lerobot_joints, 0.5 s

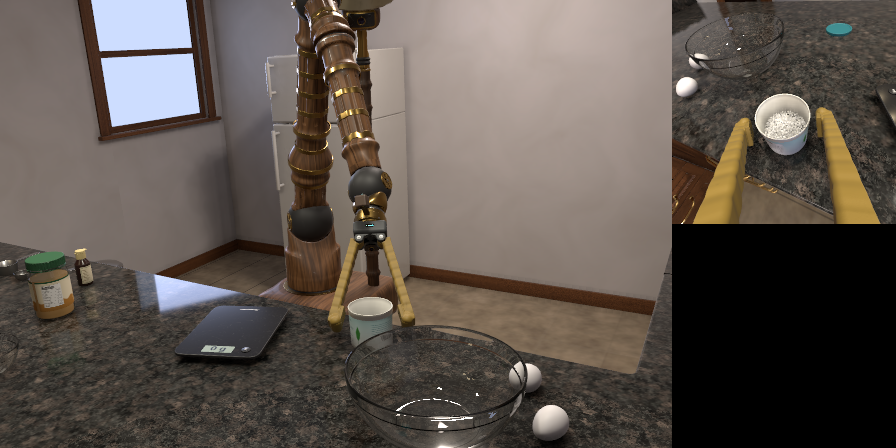R joints -49 18 128 -132 22 -32, 637 573 43, 69 36 -63, 46 -89 0, 112. Camera 1533 1099 536, -80 -53 -28, -54 84 -6
{"j1.pos": -48.9, "j2.pos": 17.8, "j3.pos": 128.3, "j4.pos": -131.7, "j5.pos": 21.9, "j6.pos": -32.2, "grip.pos": 80}

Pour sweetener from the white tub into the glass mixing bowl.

{"j1.pos": -48.9, "j2.pos": 17.7, "j3.pos": 128.2, "j4.pos": -131.5, "j5.pos": 21.8, "j6.pos": -32.4, "grip.pos": 52}
